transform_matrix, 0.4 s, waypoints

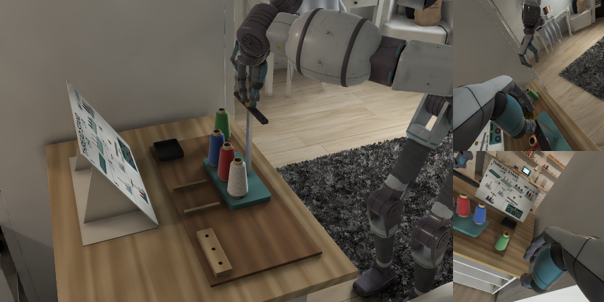R 435 -483 201, 1 0 -100, 92 -39 1, 31, tips 22 32 153, 33 84 155, 9 84 154. L 660 -201 274, 1 -1 -100, 37 93 0, 17, tips 21 -38 153, 34 -77 155, 8 -75 154. Camera 1340 646 807, -49 -68 -54, -81 58 0
right matrix: 0.392 0.920 0.006 0.435 0.920 -0.392 0.002 -0.483 0.004 0.005 -1.000 0.201; gripper: 0.031; thumb: 0.022 0.032 0.153; index: 0.033 0.084 0.155; middle: 0.009 0.084 0.154
left matrix: -0.929 0.370 0.011 0.660 0.370 0.929 -0.009 -0.201 -0.013 -0.004 -1.000 0.274; gripper: 0.017; thumb: 0.021 -0.038 0.153; index: 0.034 -0.077 0.155; middle: 0.008 -0.075 0.154

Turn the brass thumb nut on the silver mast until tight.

right matrix: 0.391 0.920 0.007 0.435 0.920 -0.391 0.002 -0.483 0.004 0.005 -1.000 0.202
left matrix: -0.967 0.255 0.007 0.660 0.255 0.967 -0.005 -0.201 -0.008 -0.003 -1.000 0.280; gripper: 0.023; thumb: 0.022 -0.035 0.153; index: 0.034 -0.080 0.155; middle: 0.008 -0.079 0.154
